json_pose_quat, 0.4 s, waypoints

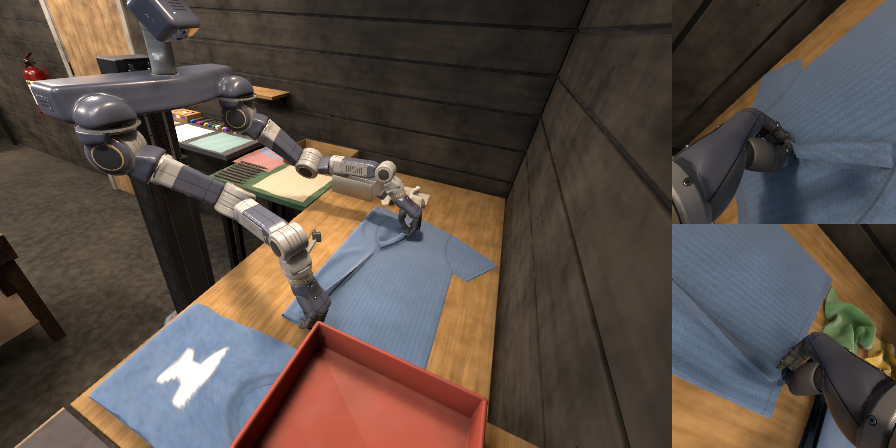R 588 -155 829, -33 0 -94, 94 1 -33, 0, tips 10 54 118, 19 56 126, 4 60 128, -12 50 122, -28 52 109. L 705 351 832, 3 0 -100, -100 0 -3, 0, tips 19 -50 120, 23 -59 126, 4 -51 124, -12 -49 122, -27 -51 109. Base. Camera 870 -606 1469, -36 75 -55, 89 46 5
{"right": {"position": [0.588, -0.155, 0.829], "rotation": [0.119, -0.695, -0.699, 0.120], "gripper": 0.000, "thumb": [0.010, 0.054, 0.118], "index": [0.019, 0.056, 0.126], "middle": [0.004, 0.060, 0.128], "ring": [-0.012, 0.050, 0.122], "little": [-0.028, 0.052, 0.109]}, "left": {"position": [0.705, 0.351, 0.832], "rotation": [0.009, -0.707, 0.707, -0.010], "gripper": 0.000, "thumb": [0.019, -0.050, 0.120], "index": [0.023, -0.059, 0.126], "middle": [0.004, -0.051, 0.124], "ring": [-0.012, -0.049, 0.122], "little": [-0.027, -0.051, 0.109]}, "base": [0.000, 0.000, 0.000]}

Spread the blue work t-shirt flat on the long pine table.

{"right": {"position": [0.588, -0.155, 0.828], "rotation": [0.119, -0.695, -0.699, 0.119], "gripper": 0.001, "thumb": [0.019, 0.074, 0.106], "index": [0.019, 0.035, 0.116], "middle": [0.004, 0.045, 0.120], "little": [-0.027, 0.052, 0.109]}, "left": {"position": [0.705, 0.351, 0.827], "rotation": [0.010, -0.707, 0.707, -0.010], "thumb": [0.020, -0.073, 0.106], "index": [0.019, -0.034, 0.115], "middle": [0.005, -0.044, 0.120]}}
